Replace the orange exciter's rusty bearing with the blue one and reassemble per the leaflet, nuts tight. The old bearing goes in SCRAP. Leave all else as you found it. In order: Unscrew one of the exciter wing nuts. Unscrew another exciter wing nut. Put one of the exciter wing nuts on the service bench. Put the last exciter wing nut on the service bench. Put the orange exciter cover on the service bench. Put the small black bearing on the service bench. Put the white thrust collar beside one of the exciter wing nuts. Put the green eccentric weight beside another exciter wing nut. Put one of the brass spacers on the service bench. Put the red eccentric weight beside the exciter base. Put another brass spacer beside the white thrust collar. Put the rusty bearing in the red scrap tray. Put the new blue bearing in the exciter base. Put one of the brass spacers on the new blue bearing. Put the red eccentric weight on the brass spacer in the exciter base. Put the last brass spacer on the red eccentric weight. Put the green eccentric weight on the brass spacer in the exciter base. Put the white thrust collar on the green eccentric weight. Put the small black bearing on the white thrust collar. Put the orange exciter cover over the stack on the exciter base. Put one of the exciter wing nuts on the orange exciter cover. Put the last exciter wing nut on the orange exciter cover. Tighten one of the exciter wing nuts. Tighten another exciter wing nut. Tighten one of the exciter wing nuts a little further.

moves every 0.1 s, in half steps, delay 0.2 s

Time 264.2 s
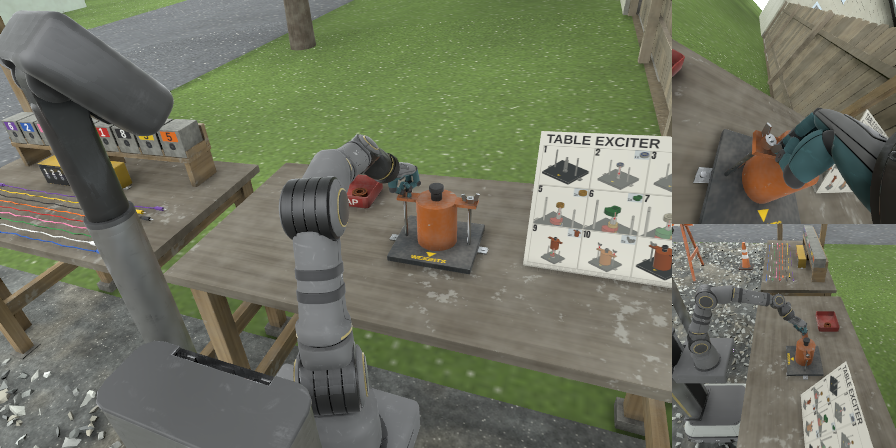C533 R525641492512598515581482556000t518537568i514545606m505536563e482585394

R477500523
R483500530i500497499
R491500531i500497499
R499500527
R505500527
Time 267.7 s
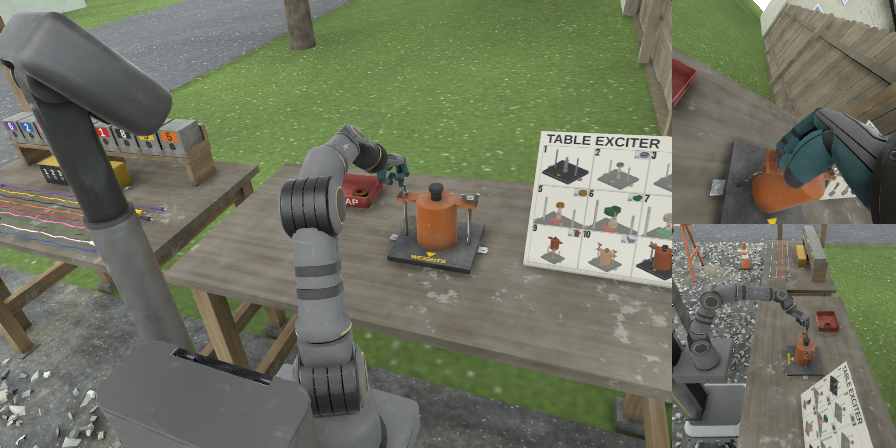C533 R520636499512598515580481556000t518537568i512554607m505537563e481587398

R613470499500466500500i502487498
R631480480502462501500
R638490465502458501500i501492499
R637498450503458499500
R626508440503460499500i501495499
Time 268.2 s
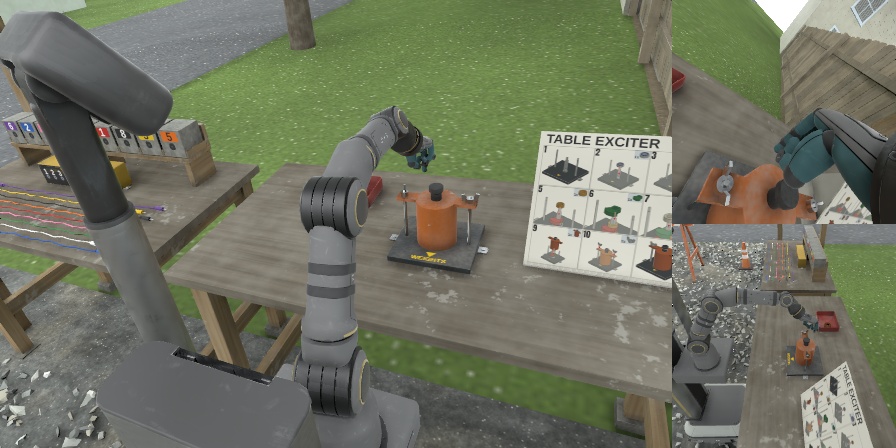C533 R542629499508598517565482574000t518537568i514545606m505537563e491588398

R608518431501462498500
R580532433500468500500
R547546447500476500500
R519554464500486500500
R504550482
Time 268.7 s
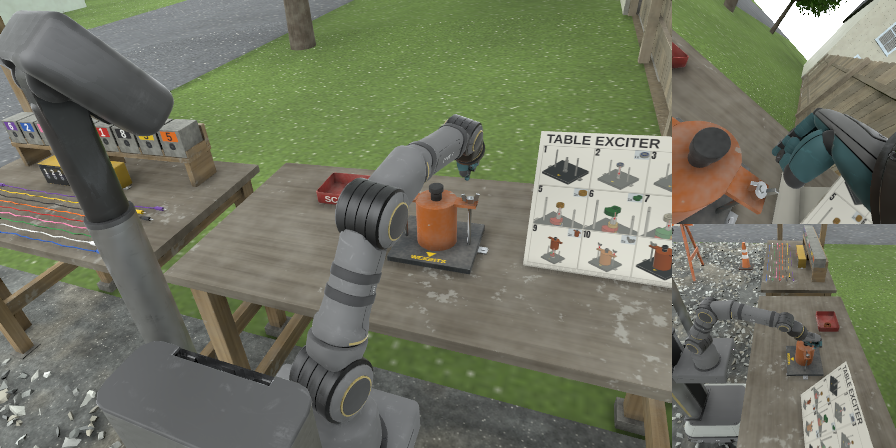C533 R561633487504598519546482587000t518537568i515540605m505537563e502588393

R502538490
R506522489
R510510484
R509502480
R508500479
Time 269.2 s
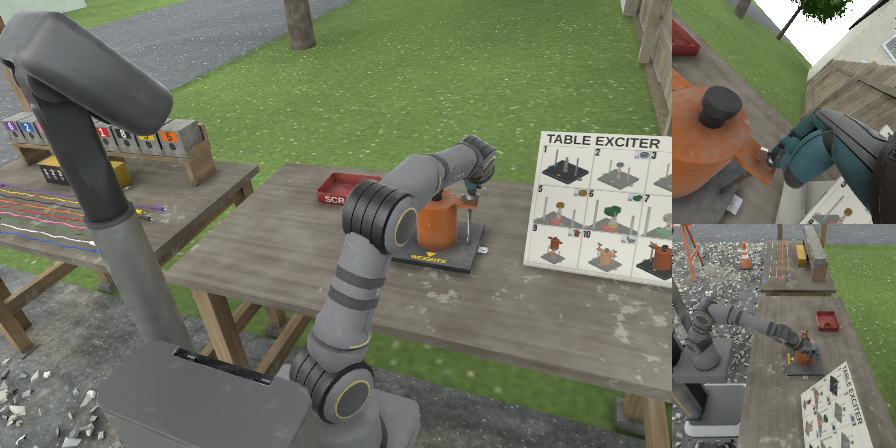C533 R563641483503598519543482589000t518537568i515540605m505537563e504588390

R504500478
R499500478
R497500478
R496500477i500497499
R491500478i500493498
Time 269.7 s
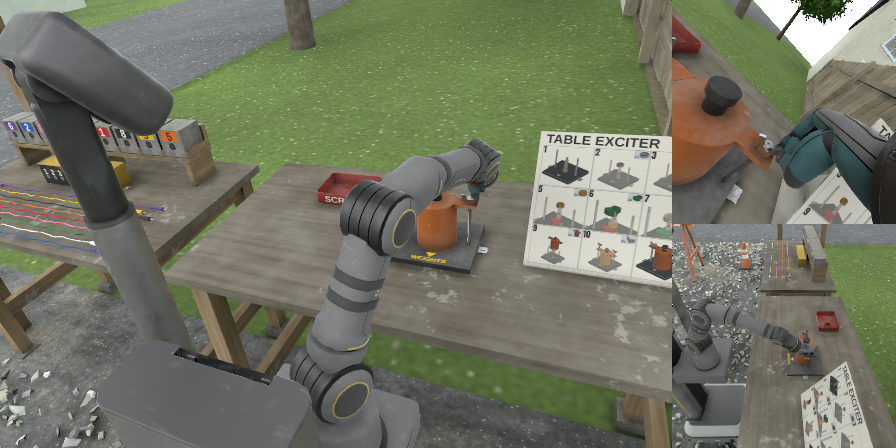C533 R563641480503598519543481589000t518537568i514545606m505537563e504587387

R488500481i501491497
R485500484i502489497
R486500486i502487496
R486500491i502484495
R490500492500498500500i503483495
